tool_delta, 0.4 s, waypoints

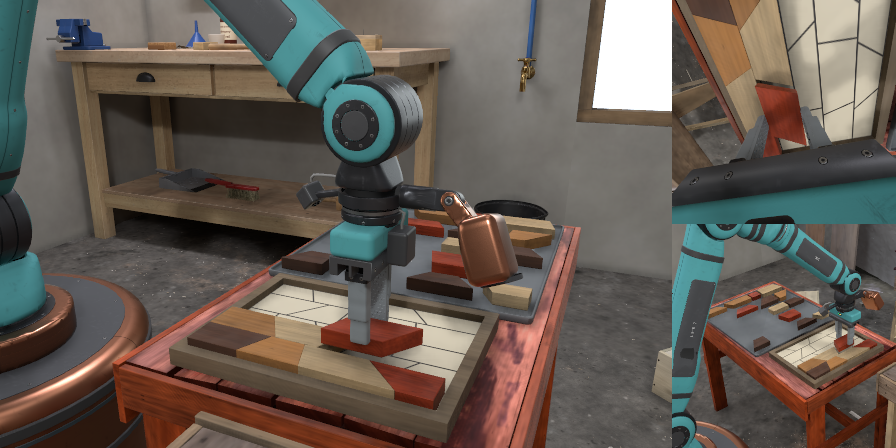R 36 302 590, 0 100 0, 43 0 90, 46. Camera 926, 0 30 95, 100 1 0

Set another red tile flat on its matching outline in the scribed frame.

R503498519500500500490
